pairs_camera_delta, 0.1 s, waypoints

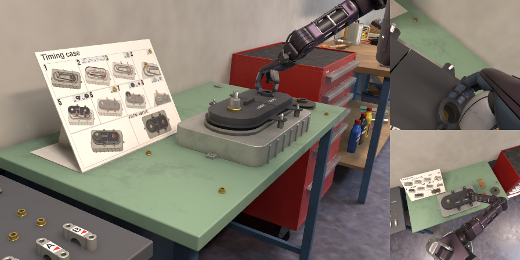R 232 -125 1410, -8 94 34, -70 -29 65, 35, tips 13 15 104, 21 62 105, 6 64 106, -9 36 47, -18 35 43. Base. Camera 455, 7 -94 -33

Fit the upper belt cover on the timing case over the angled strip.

position x=-2 y=-3 z=-4 grip=-14 thumb thumb_x=+0 thumb_y=+1 thumb_z=+0 index index_x=+0 index_y=-1 index_z=+0 middle middle_x=+0 middle_y=-1 middle_z=+0 ring ring_x=+1 ring_y=-1 ring_z=+0 little little_x=+1 little_y=-1 little_z=+0 | base forward=+0 left=+1 turn_left=+0.0
